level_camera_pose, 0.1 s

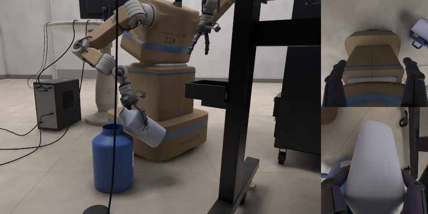R -84 290 918, 37 88 -29, 53 -46 -71, 88, tips 0 -54 146, 0 50 147. L 192 -20 1182, -16 97 16, -69 0 -73, 126, tips 0 75 146, 0 -74 147. Camera 547, 0 22 98, 100 -2 0
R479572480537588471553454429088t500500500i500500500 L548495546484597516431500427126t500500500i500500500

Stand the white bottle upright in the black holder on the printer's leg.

R479572479540587471549453427073t500533496i500453489
